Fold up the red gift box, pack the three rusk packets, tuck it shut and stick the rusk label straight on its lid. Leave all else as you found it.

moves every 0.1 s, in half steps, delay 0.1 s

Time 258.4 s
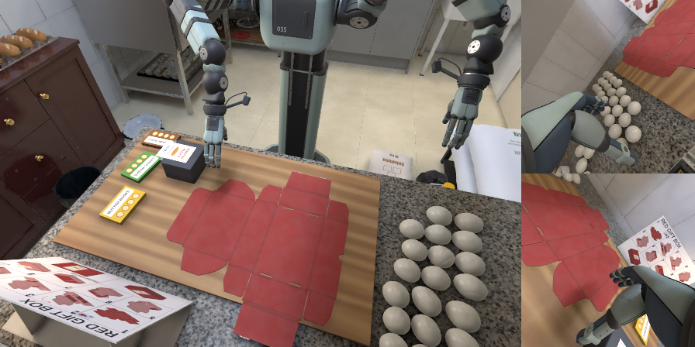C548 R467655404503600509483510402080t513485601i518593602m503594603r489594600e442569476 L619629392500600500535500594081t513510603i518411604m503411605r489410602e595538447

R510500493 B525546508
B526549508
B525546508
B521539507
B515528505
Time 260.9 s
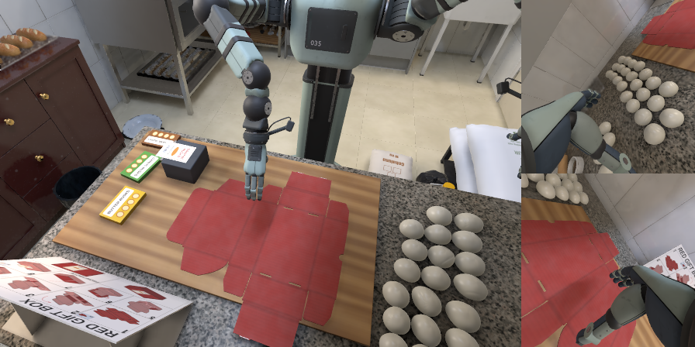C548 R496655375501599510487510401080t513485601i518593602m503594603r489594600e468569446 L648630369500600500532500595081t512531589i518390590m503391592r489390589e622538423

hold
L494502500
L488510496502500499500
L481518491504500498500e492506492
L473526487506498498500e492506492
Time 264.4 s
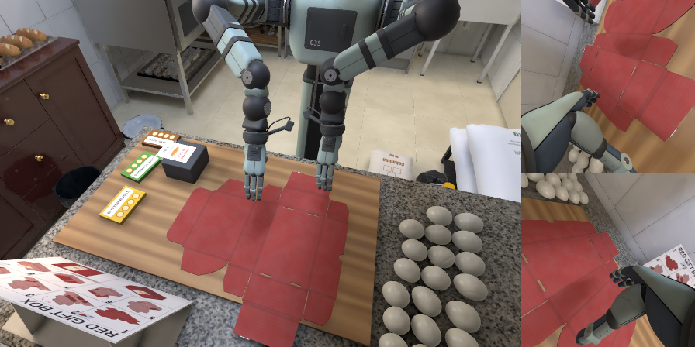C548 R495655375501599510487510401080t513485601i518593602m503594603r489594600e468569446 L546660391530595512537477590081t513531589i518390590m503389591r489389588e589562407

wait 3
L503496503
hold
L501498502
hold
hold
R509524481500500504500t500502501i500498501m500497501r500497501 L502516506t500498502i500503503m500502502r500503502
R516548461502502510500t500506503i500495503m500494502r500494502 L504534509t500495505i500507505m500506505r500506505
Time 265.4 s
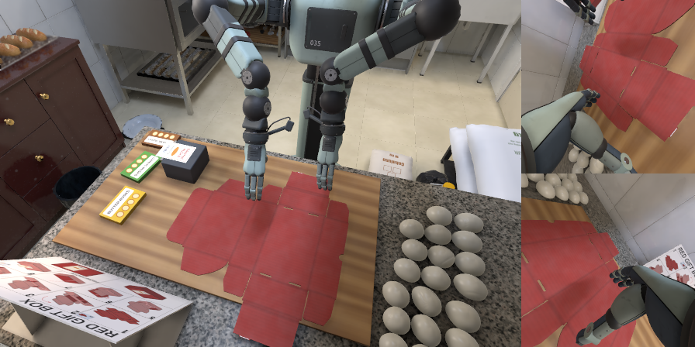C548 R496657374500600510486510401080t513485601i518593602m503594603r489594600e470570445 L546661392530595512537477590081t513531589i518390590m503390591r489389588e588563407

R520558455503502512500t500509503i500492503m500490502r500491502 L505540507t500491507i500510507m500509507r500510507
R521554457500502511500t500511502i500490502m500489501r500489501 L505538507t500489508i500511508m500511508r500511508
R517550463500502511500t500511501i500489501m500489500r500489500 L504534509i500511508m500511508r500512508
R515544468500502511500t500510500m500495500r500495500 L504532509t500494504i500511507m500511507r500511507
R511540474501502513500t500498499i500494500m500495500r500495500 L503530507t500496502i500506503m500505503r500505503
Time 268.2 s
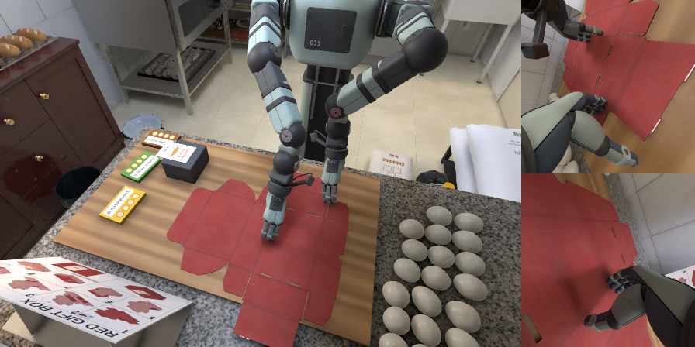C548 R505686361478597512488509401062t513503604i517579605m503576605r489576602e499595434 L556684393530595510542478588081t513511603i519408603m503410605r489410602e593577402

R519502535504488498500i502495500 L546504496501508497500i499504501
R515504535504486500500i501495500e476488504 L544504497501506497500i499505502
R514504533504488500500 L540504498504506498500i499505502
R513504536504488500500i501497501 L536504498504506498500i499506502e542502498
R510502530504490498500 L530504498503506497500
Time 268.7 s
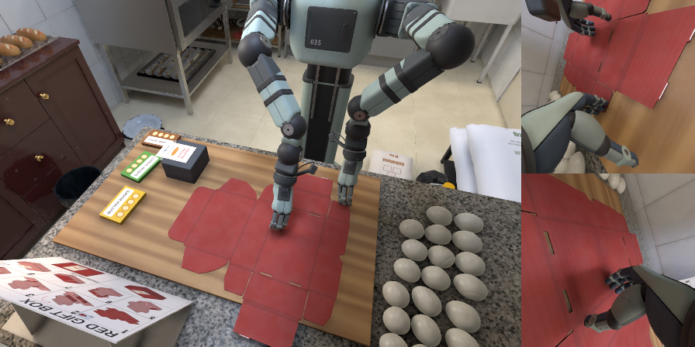C548 R509686368477597511498511401060t513503604i518575605m503576605r489576602e495591434 L566684391530595508548478585081t513511603i518409604m503410605r489410602e601576401

hold
R501504508 Li499506501
Ri500498500
hold
R500492506t500497500i500502500m500503500r500503500 L506496504i500507502
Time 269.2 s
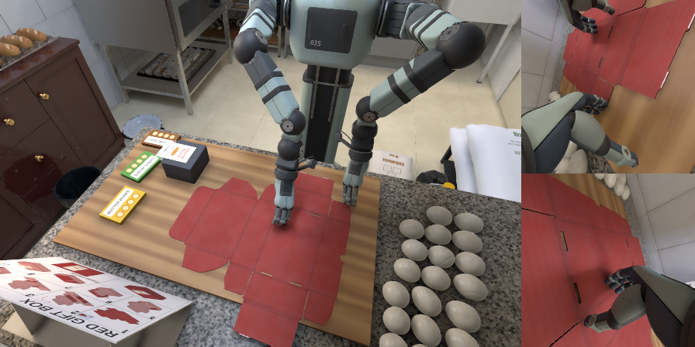C548 R510685371478597510502511401060t513503604i518575605m503576605r489576602e492589434 L569684390531595507551477583081t513511603i517410603m503410605r489410602e605576401

R500470506t500493500i500507500m500507500r500507500 L506478504i500509502
R499460503t500490500i500509501m500510501r500509500 L501470502500494500500i500507502
R497470503500504500500t500489499i499510500m500511501r500511500 L498476505502488504500i501497500
R489486505499510498500t500490497i499511497m500511498r500511498 L494488507500478506500i501493499
R480494504498516496500t500490496i500511495m500510496r500511497 L489496511501470508500
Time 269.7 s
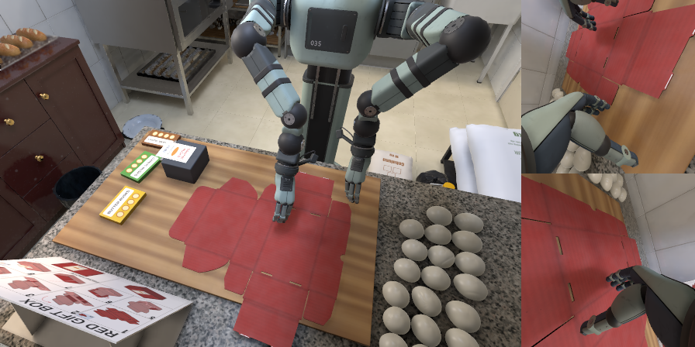C548 R510680372478597511501512401079t513493604i518584606m503585606r489585602e491585435 L569680391530595510547477585081t513510603i517418606m503410605r489410602e606572402

R465498504496518495500 L479500517502466510500i500496499
R453500507496518495500i500507496 L471500525500464511500
R441498509498518494500i500505497 L467502529500464511500
R428498510498516494500 L462502533500464511500
R416498511496516495500 L468502528500472506500
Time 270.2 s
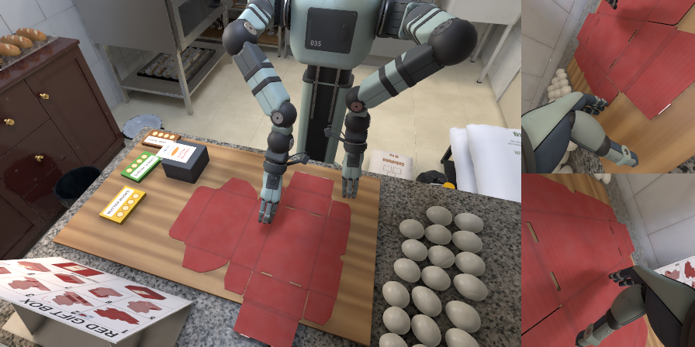C548 R500679373484598512486510402080t513483600i518592603m503595602r489596599e484584436 L563680396516597518520479596081t513510603i518410604m503410605r489410602e599574402

R405500511497518497500 L485500515499486503500
R394500512497518497500i500503498
R386498513496518495500i500503498e436508529
R376498515498518494500i500503498e435510536
R364500516498518494500i500503498e439512541
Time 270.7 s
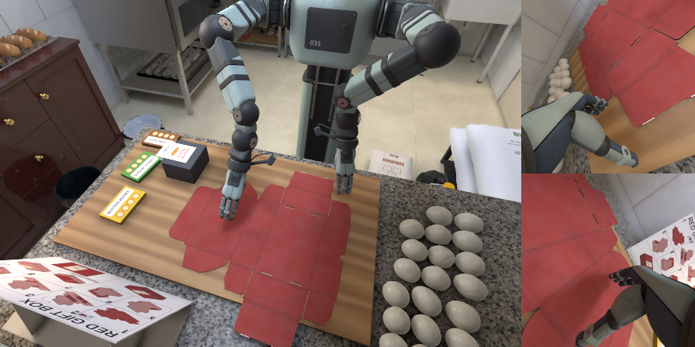C548 R471679376490599511468508405080t513483600i517592603m503595602r489596599e465583445 L559680399511597520508479597081t513511603i518410604m503410605r489410602e593575402

R353500516496516495500i500503498
R347500518497516497500i500503498
R379500516497514497500i500504498
R443500509
hold
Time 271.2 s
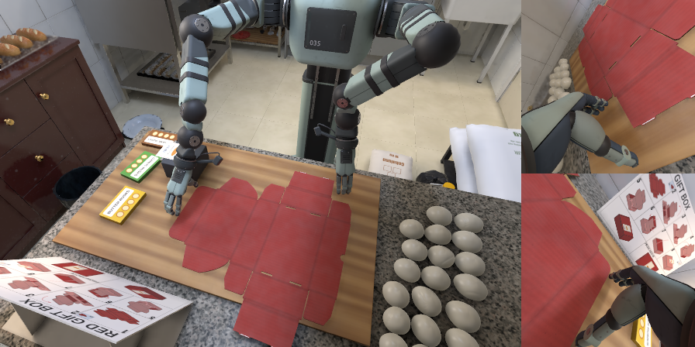C548 R436680380496599510456507410080t513483600i517592603m503595602r489596599e454586453 L559680399511597520508479597081t513511603i518410604m503410605r489410602e593575402

hold
R504496500
hold
hold
B501499502
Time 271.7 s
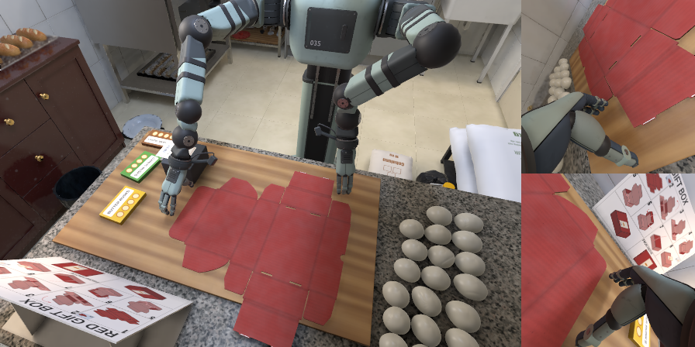C548 R435680380496599510456507411080t513483600i517593603m503595602r489596599e454587453 L559680399511597520508479597081t513511603i518410604m503410605r489410602e593575402

L502500504500502500500 B502497505
L502500504500504500500 B503494508
L502500504500506500500 B504491511
L502498506500506500500 B505490514
L502498506500506500500 B506489516
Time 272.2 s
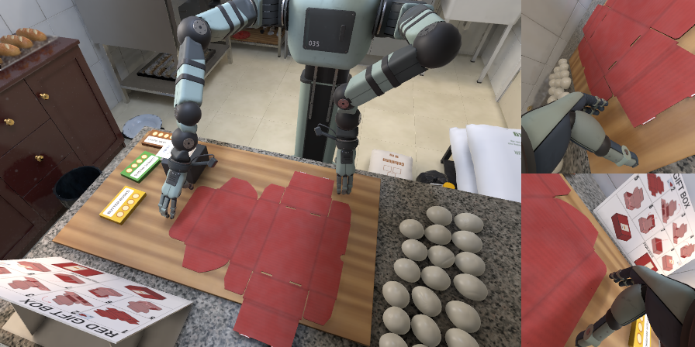C548 R435680377495599510458507410080t513483600i517593603m503595602r489596599e453587450 L559680399511597520509479597081t513511603i518410604m503410605r489410602e593575403

L504500505500506500500 B506487517
L504500505501506502500e512508498 B506486518
L503498508500508500500 B507487519
L503498508500508500500 B507488518
L504500505500506500500 B506488517
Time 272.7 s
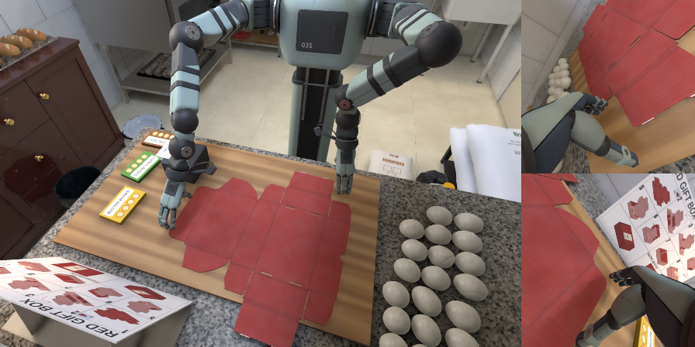C548 R437680367495599509464507407080t513483600i517593603m503595602r489596599e449587440 L559680399511597520509479597081t513511603i518410604m503410605r489410602e595575404

L506500505500506500500 B505489515
Ri500502498 L504498505 B505491513
L503498503500504500500 B504493510
B502495506
L503500503 B501498503
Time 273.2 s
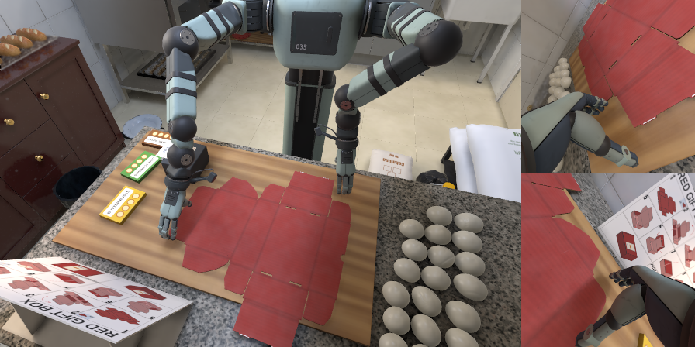C548 R438680360494599509469507405080t513483600i517592603m503595602r489596599e447587435 L559680399511597520508479597081t513511603i518410604m503410605r489410602e595575405

L501498504
Ri501503498
Ri501503498
Ri501503498
Ri500503498
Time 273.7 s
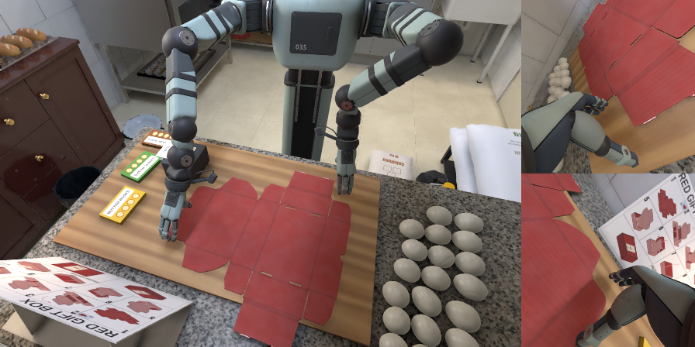C548 R438680359494599509469507405080t513483600i518592603m503595602r489596599e447587435 L559680399511597520508479597081t513511603i518410604m503410605r489410602e595575405

Ri500503498
Ri500503498
Ri500504498
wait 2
R503508505i500503498 L498504500
R504524509i500503498 L494512501
R504530509i500503498 L492516502
R501526506i500503498 L496516501
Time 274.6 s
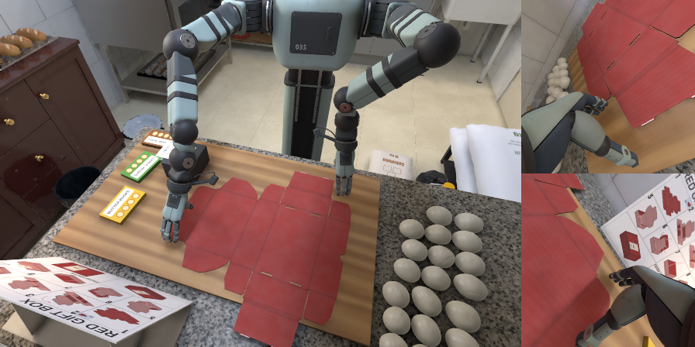C548 R439684360494599509469507405080t513483600i517592603m503595602r489596599e447589434 L558683399511597520508479597081t513511603i518410604m503410605r489410602e594577404

R503518503i500503498 L500516500498500500500
R503512503i500503498 L500516502
R500506502i500503498 L501510504
Ri500503498
Ri501506496 L503504503
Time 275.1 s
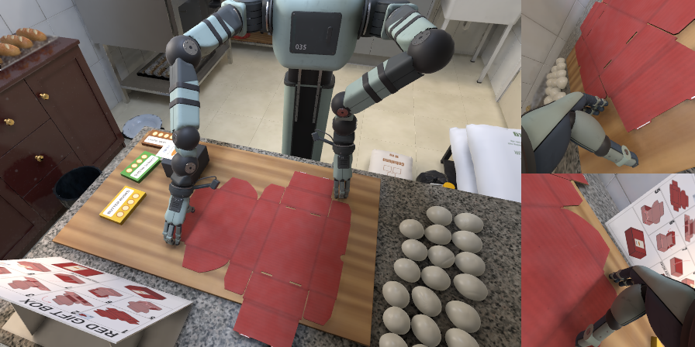C548 R439688360494599509469507405080t513483600i517592603m503595602r489596599e448592434 L557685399511598519508480598081t513511603i518410604m503410605r489410602e592579404

Ri501507496 Lm501500501
Ri501507495 L502504501
R507500502i500504496 L494504500503500495500
R512502505i500501498 L479504497501500487500m501499501
R513502511i500498500 L476504496500500485500
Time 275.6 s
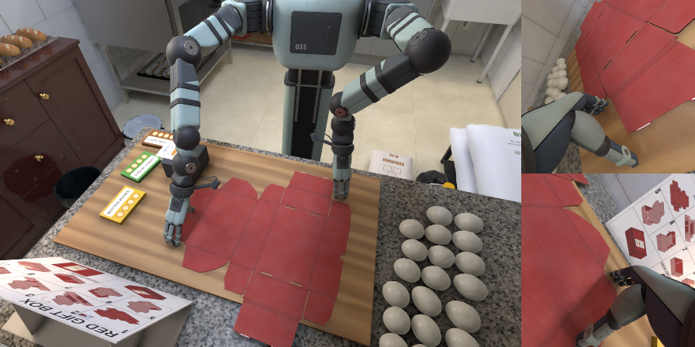C548 R440688361494599509469506405080t513483600i518597601m503596602r489596599e448592434 L557685398514597518507481598081t513511603i518410604m502412605r489410602e591580404

R511502518 L484502496500502485500
R511500536502500500500i500499501 L508502492502504491500m502496500
R514500556504500501500 L533502485503506497500m502496500
R520498571506498500500 L548502480502508500500
R524498579506496499500m501497502 L552502477502510500500
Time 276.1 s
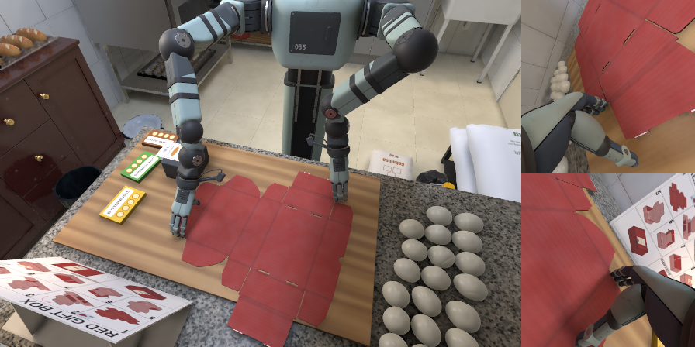C548 R443688369494599509469507405080t513483600i517597600m503597601r489596599e444588436 L558685395523596517509480598081t513511603i517411604m505411606r489410602e585579405

R523498581508494498500i500497501e465482532 L549502473502510500500m500497500
R523496583510494498500 L545504472502510500500m499497499
R525498582510494499500m500497501 L543504473502510500500e556498502
R528498579510494499500 L541502473502508500500
R530498579512494499500 L536502472502508500500m498498500
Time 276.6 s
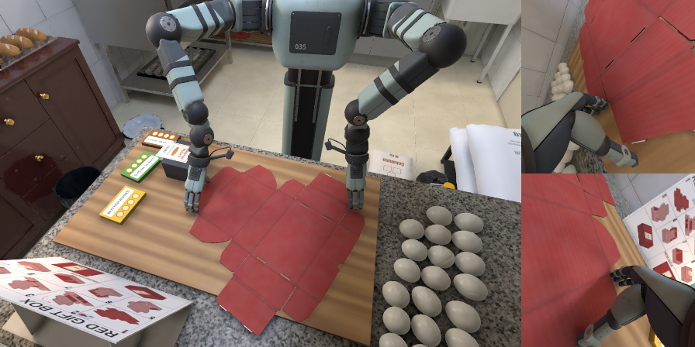C548 R449687391494599515474513404080t513483600i517595601m504596602r489596599e435582445 L569685387525596515518481596081t513511603i518411604m505409605r489410602e598577404

R530496577514492499500i501499501 L530502472502510500500m498499500
R529496575514492499500m500498500 L528502472502510500500m499500500
R531496575514492499500 L524502471502510500500
R533496574514492499500e492496510 L521502470502510500500
R534496570514492499500i501497501 L517502471500510502500m499500501
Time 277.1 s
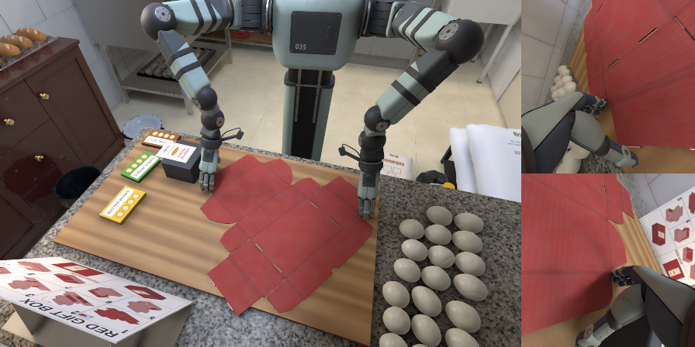C548 R457685411494597524481523405080t513483600i518596601m504594602r489596599e432578450 L576685379526596513527480594081t513511603i518411604m503409605r489410602e607576406

R536498567516490498500m500502500 L514502472500510502500
R537496565516490500500 L512502472502508500500m500500501
R539496564516490500500 L507502471502508500500
R538496562516490500500 L505502472502510500500
R540496560518488499500i500499501m500499500 L501502473502510500500i501500500
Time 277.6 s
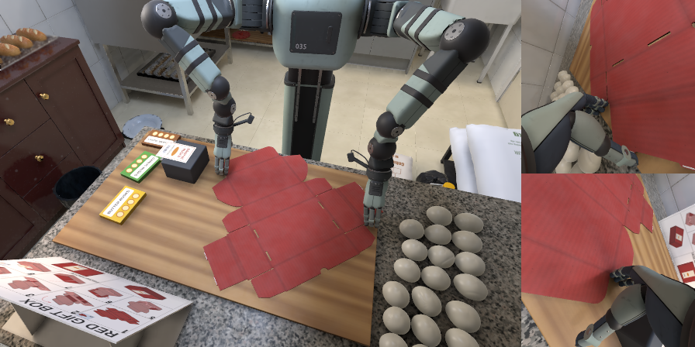C548 R468683429492593537490536407080t513483600i518594601m503597602r489596599e434576448 L578685370527596510536480591081t513511603i517411604m503412606r489410602e610576406

R543496557518488499500 L499502473500510500500m500496499
R544496553518488499500 L496504474500510500500
R544496553519488501500i500499500m501499500e538504464 L494502475502510500500m501495499
R543496549519490501500 L490502476502510500500i500499500
R544496545517490502500 L488502476502510500500
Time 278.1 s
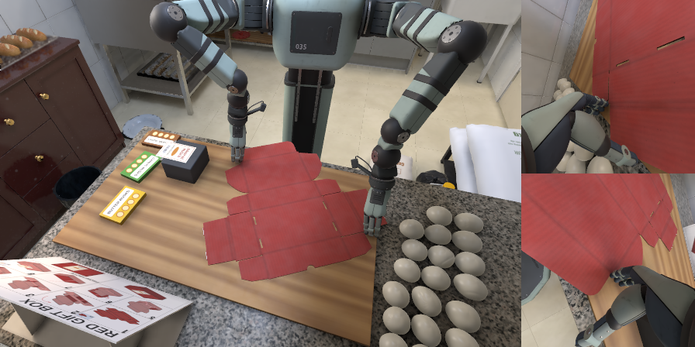C548 R479682443487586549499549413080t513483600i517594601m503595602r489596599e443575439 L577685363528596507544480587081t513510603i518412605m503409605r489410602e608577406

R542498537515490502500i501500500 L487502481502510500500m500499499
R537498532515490502500 L487502483502508500500
R526498522513494501500i502501500 L491502490
L495502497500502500500i500498499m501500500
R503502505i503500500 Lm500502501
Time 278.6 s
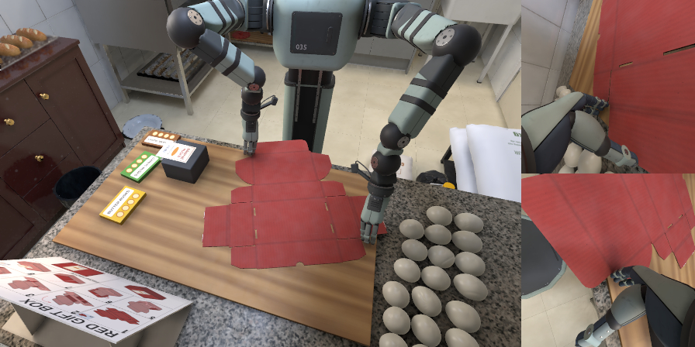C548 R487680450482581556504558418080t513483600i516595601m504595602r489596599e453575432 L574685359528596506549480585081t513511603i517413605m503408604r489410602e606578405

R501502504502498500500 Li501496499
Ri504500500
Li502495498
Li502496498
hold
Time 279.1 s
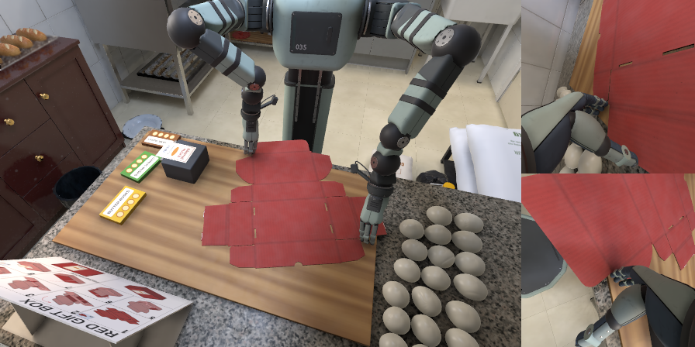C548 R487680450482581556504558418080t513483600i518595601m504595602r489596599e453575432 L574685359528596505549481585081t513511603i517410604m503410605r489410602e606578405

R499492504t500505503i501498502m500498502r500495502 Li501498499
R496470507t500506503i500496503m500496503r500494503 Li501499500m500502500
R492460500498500500500i499494503m500496503
R492472485492500500500t500506502i499495502m500499500
R491486455487500499500t500502501m500498501 Li500501500
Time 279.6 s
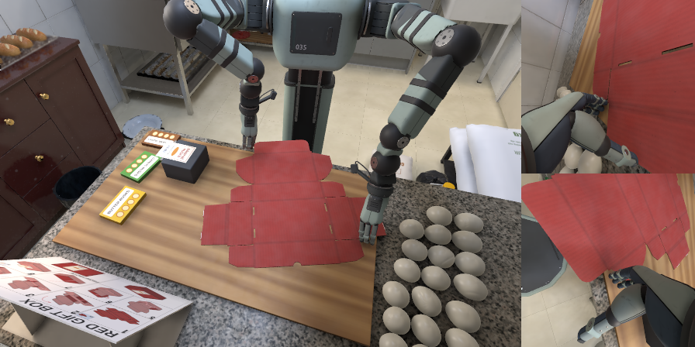C548 R486675450482581555504557418080t513488603i518591604m504592605r489591602e452570434 L574685359528596505549481585081t513511603i518408603m503411605r489410602e606578405

R486494411483500498500e472492521 Li500502501m501501501
R480496373481500499500t500499500m500498501e472496519 Li500503501m501500501
R476496349481500499500e484502510
R475496343481500499500e496506501 Li500503500
R477496351481500499500e504510493 L501502504i500503500
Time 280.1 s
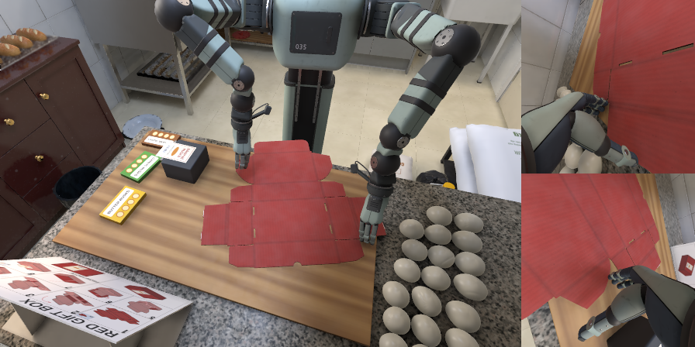C548 R480674419483589542505543410080t513489603i518589604m504590605r489590602e447568439 L574685359528596505549481585081t513511603i518410604m503411606r489410602e606578405

R477498359479500499500e513518484 Li500504501m501499500
R477502359479500499500e519524479 Li500505502
R475506360481500499500e528534472 Li499507503m501498500
R474510358481500499500 Li500508502
R474514364481500499500 Li500508502
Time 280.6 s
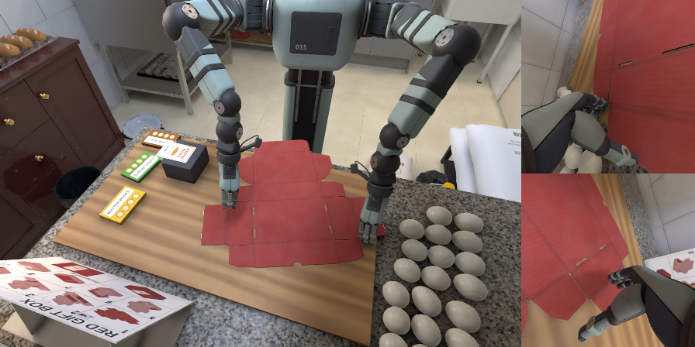C548 R473675379484595526505527404080t513489603i518589604m504590605r489590602e451573434 L574685359528596505549481585081t513510603i517413605m504411606r489410602e606578405

R479518384481500499500 Li500507501
R484520411481500499500 Li500506501m500499499
R491520447483500498500
R498522476487500499500 Li501506501m499500499
R500524494 Lm499501500
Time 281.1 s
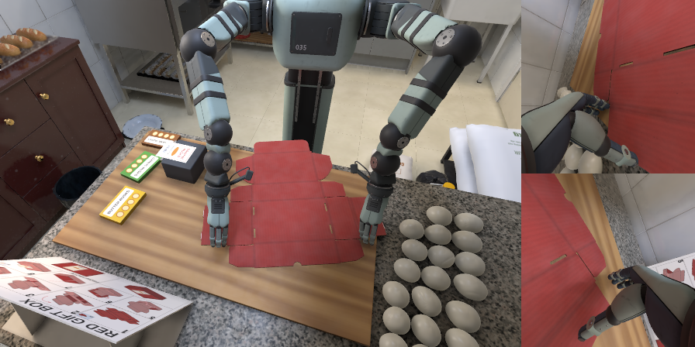C548 R468680354486598511506512401080t513489603i518589604m504590605r489590602e460585427 L574685358528596505550481585081t513510603i517417605m504409605r489410602e606578405

R500528502 Li501506501
R503530503 Li501506501
R503526503 Li501507502
hold
R499502504 Li501506501
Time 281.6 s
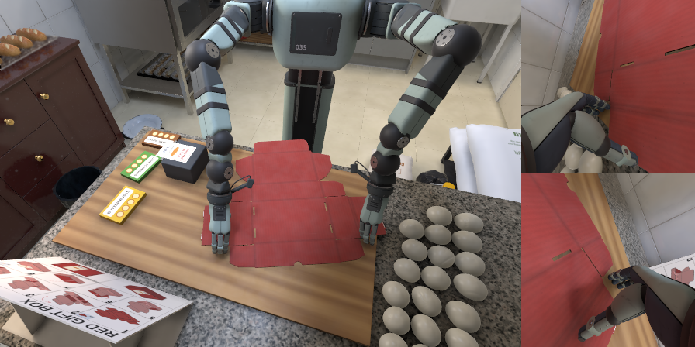C548 R468687353485598509506510401080t513489603i518589604m504589605r489590602e462591427 L574685358528596505549481585081t513510603i517420606m503410605r489410602e606578405

R499502504
Li501503500
hold
Li500501500
R501502504
R504502509m499500501 L502504508
R509502518 L501504510
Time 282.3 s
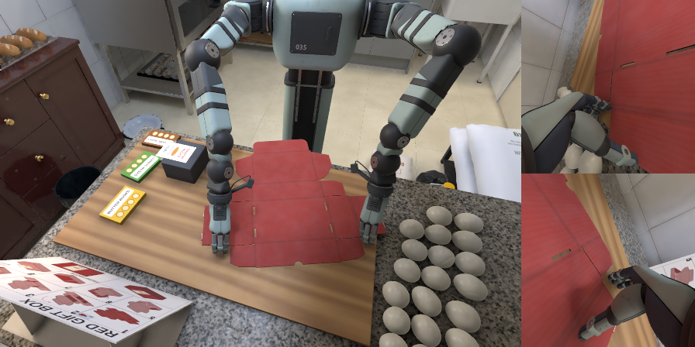C548 R468687353485599509506510401080t513489603i518589604m504590605r489590602e461592427 L574685359528596505549481585081t513510603i517422606m503410605r489410602e606578405

R511502528502502500500 L499504513
R510502541502504500500m501497501 L498504515
R504502557504506499500e470490512 L496504517504498499500i502503501
R497502569504508501500m502495501 L496502516e498506499
R497502571504508501500 L493504514502498500500i503503501e498508499
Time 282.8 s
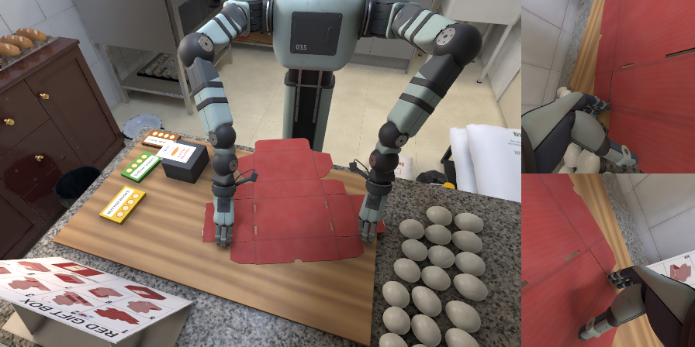C548 R471687361486599509503510401080t513489603i518590604m502592605r489590602e457588429 L573685360528596506549481585081t513510603i516420606m503410605r489410602e606577405

R499502570506508499500m501495500 L495504512502498500500e493508498
R501502568506508499500 L493504514502498500500i503501500e491504498
R503502567506510500500 L491504515502498500500e491504498
R503502567504510501500 L489504513502498500500e489508497
R505502567504508499500 L489504513502498500500i502500500
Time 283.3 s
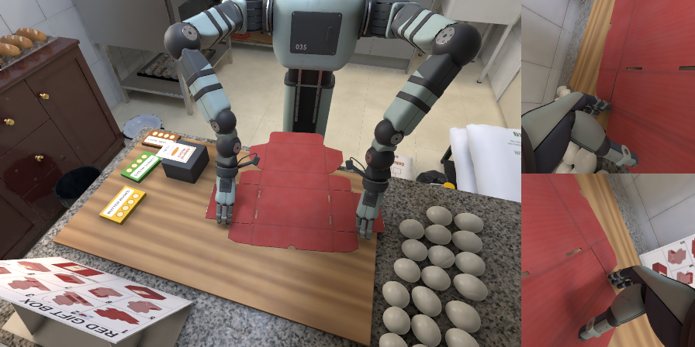C548 R471686380487598513494512401080t513489603i518590604m504589605r489590602e448583434 L572685363528596506546481587081t513510603i517421606m503410605r489410602e605577405

R505502567506508499500 L489504515504498499500
R505500563506508500500i500499501m500498501 L489504515504498499500
R504502540 L492504510
R502502516 L496504507502500500500
Ri500499500
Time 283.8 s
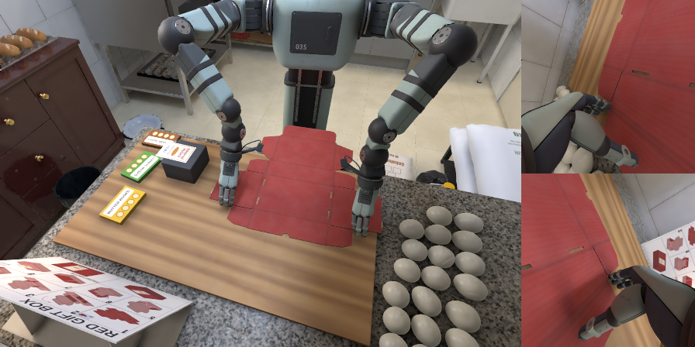C548 R472686393487598515488514402080t513489603i518589604m503589605r489590602e445582436 L569685365528596507544481588081t513510603i517420606m503410605r489410602e604577405

R500502506
hold
Ri501502499
Ri501504499
R500502502 B500501499
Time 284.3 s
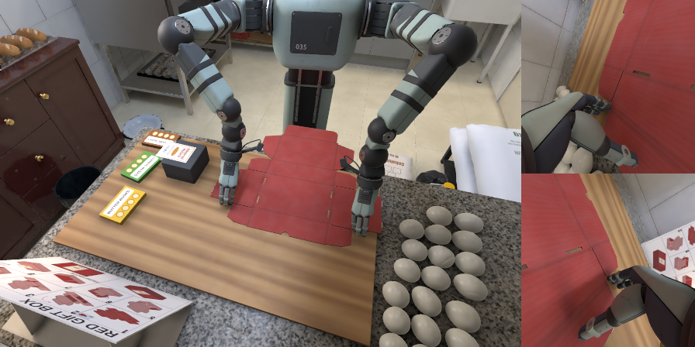C548 R472686393487598515488514402080t513489603i517586605m503590605r489590602e445581436 L569685365528596507544481588081t513510603i517421606m503410605r489410602e604577405

R501504498i501505498 L501504504502498500500 B498503496
R500504492502498500500 L503504503 B497505493
R501502487502496500500i500503499m500498501 L505504503502496500500 B496507490
R500502484502494499500 L504504501502496499500 B495509487
R501502479502494499500i500504498 L504504501502496499500 B494511485
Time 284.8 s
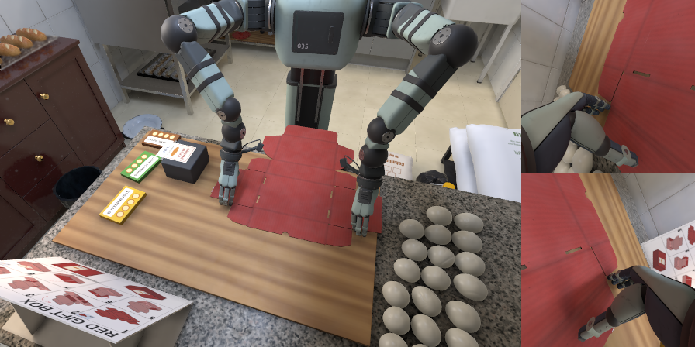C548 R472686393488598515488514402080t513489603i518588604m504589605r489590602e446582439 L569685365528596507544481588081t513510603i517421606m503410605r489410602e604578405

R500504479502494499500i500502499m500499501 L504504501504494499500i502500500 B493512484
R501504477502494499500i500499500 L506504500504494501500 B493513483
R501504477502492499500 L506504500502494499500 B493513482
R500504475504492499500m500499501 L506504500502494499500i502501501 B493513482
R499504477504492501500 L504504501502494499500i502502501 B493513483
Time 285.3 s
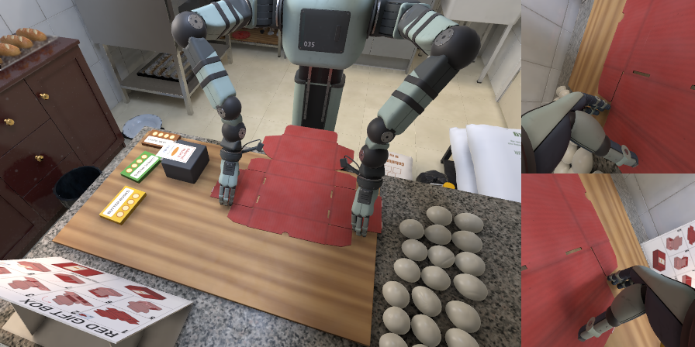C548 R472686393488598515488514402080t513489603i518586605m503589606r489590602e451582446 L569685365528596507544481588081t513510603i517421606m503410605r489410602e605578403

R500504481503494501500 L504504501502494499500i502501500 B494511485
R500504483502496499500 L504504500502494499500i502500500 B494510487
R499504485502496499500m500499500 L503504501 B495508489
R499504492502496499500 L501504504502498499500i501499500 B497506491
R499504498 L501504504 B498503495
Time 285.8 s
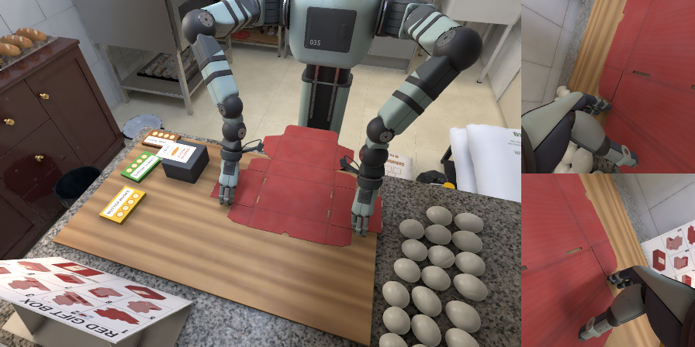C548 R472686393488598515488514402080t513489603i518586605m503590606r489590602e458583451 L569685365528596507544481588081t513510603i518421606m503410605r489410602e605578402

R498504501i500504499
R499504503i500505498 Li502498500
hold
Ri500501499
Li502498499
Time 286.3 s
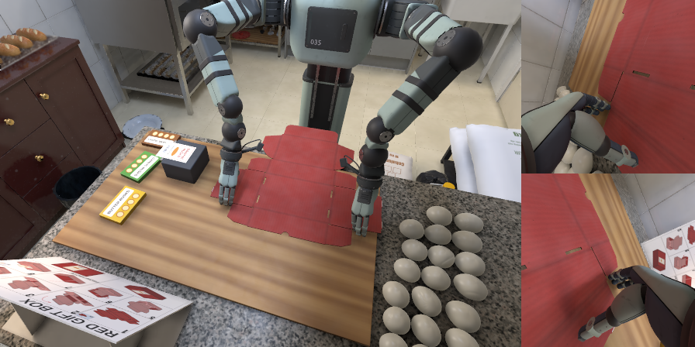C548 R472686393488598515488514402080t513489603i517590604m504590605r489590602e458583452 L569685365528596506544481588081t513510603i517420607m503410605r489410602e606578402

Ri500499501 Li502497499
hold
Rm499499500
hold
Li502498500
R500500500500500500500 L500500500500500500500
hold
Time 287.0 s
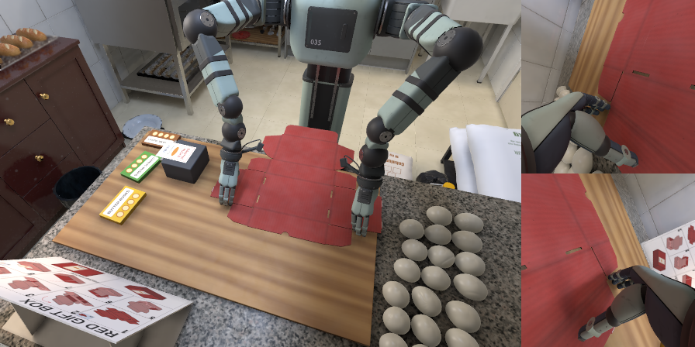C548 R472686393488598515488514402080t513489603i517589604m503590605r489590602e458583452 L569685365528596507544481588081t513510603i517420606m503410605r489410602e606578402

hold
L499500503
Li501497499
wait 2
R505500522502502499500 L502500521i501498500
R508500540502506499500m501500500 L506500536502498499500
R511500547504506498500 L509500542
